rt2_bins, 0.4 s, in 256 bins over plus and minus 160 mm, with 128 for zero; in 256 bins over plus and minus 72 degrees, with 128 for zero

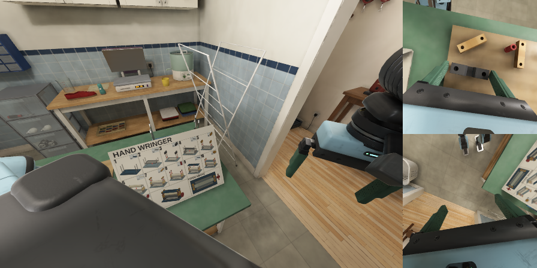R 346 -116 1193, 0 0 -100, 0 100 0, 110. L 54 492 876, -35 -36 -86, -72 69 0, 94. Base. Head 27 40. Camera 106 39 1440, 68 35 -64, 45 -89 0

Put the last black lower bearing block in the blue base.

0 128 128 128 128 128 128 0 128 128 128 128 128 128 89 128 128 128 128 128
